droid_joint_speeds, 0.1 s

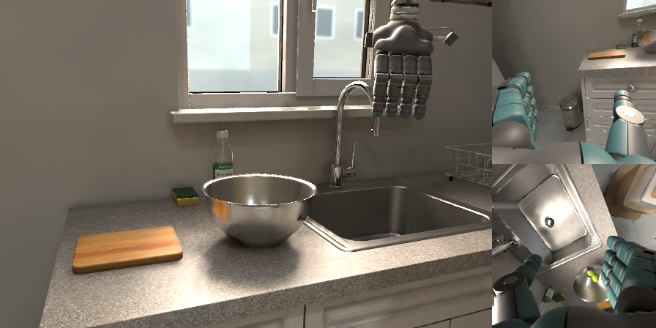R joints 13 111 101 -70 95 89, 394 -532 313, 6 -3 -100, -25 97 -5, 127, tips 0 -80 181, 43 73 184, 14 73 184, -14 73 184, -43 73 184. L joints 4 25 85 111 -35 -4, 621 264 15, 83 -56 -7, -56 -82 -11, 156, tips 0 97 180, 43 -93 183, 14 -93 183, -14 -93 183, -43 -93 183. Torso joints 560. Camera 311 448 364, 41 -89 -21, -91 -42 0

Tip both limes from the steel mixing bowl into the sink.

[0.15, -0.30, 0.34, -0.29, -0.05, -0.30, 0.30, 0.000, 0.027, 0.008, 0.000, -0.047, 0.009, 0.000, -0.047, 0.009, 0.000, -0.047, 0.009, 0.000, -0.047, 0.009, 0.00, 0.00, 0.00, -0.01, 0.00, 0.00, 0.00, 0.000, 0.000, 0.000, 0.000, 0.000, 0.000, 0.000, 0.000, 0.000, 0.000, 0.000, 0.000, 0.000, 0.000, 0.000, 0.000]
